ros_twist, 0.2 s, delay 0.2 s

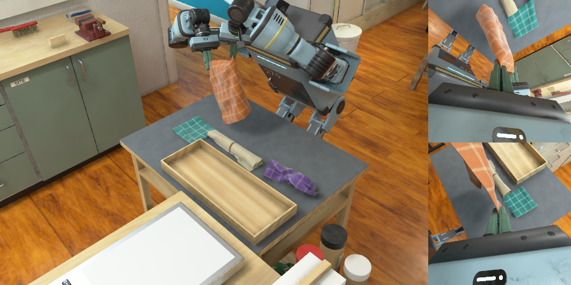R 466 -77 1086, 31 60 -74, 92 -37 8, 2. L 481 86 1202, -12 -36 -92, 68 -71 18, 3. Base. Camera 1408 1125 1890, -48 -62 -62, -76 65 -6

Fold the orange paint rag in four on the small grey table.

right_twist: {linear: {x: -0.007, y: -0.064, z: 0.026}, angular: {x: -0.16, y: 0.08, z: 0.15}}
right_gripper: {position: 0.005}
left_twist: {linear: {x: -0.010, y: -0.039, z: -0.017}, angular: {x: 0.01, y: -0.04, z: -0.30}}
left_gripper: {position: 0.005}
cmd_vel: {linear: {x: 0.000, y: 0.000}, angular: {z: 0.00}}
